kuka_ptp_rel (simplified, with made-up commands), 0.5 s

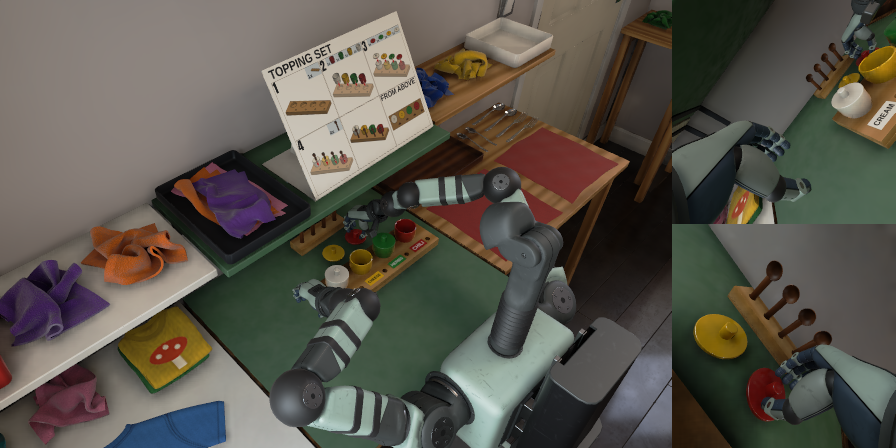R joints 127 25 47 89 40 2 -32, 634 -149 28, 10 2 -99, 99 14 11, 30, tips 13 18 104, 18 60 106, 3 61 106, -11 61 102. L joints 149 48 70 136 72 7 -7, 447 169 134, 25 -3 -97, -96 9 -26, 45, tips 13 -11 105, 18 -68 105, 3 -68 105, -10 -69 102. Torso joints 503. Base. Camera -198 677 1165, 54 -49 -69, -68 -74 -1

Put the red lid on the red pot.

R: PTP_REL {A1 -0.29, A2 -0.09, A3 -0.09, A4 -0.19, A5 -0.21, A6 0.10, A7 -0.06}
R: GRIP(25.3)
R: SET_thumb({thumb_x -0.1, thumb_y 2.6, thumb_z 0.5})
R: SET_index({index_x 0.0, index_y -4.5, index_z 0.0})
R: SET_middle({middle_x -0.1, middle_y -3.9, middle_z 0.0})
R: SET_ring({ring_x 0.0, ring_y -3.2, ring_z 0.0})
L: PTP_REL {A1 -0.05, A2 -0.02, A3 -0.02, A4 -0.07, A5 -0.02, A6 0.02, A7 -0.06}
L: GRIP(44.4)
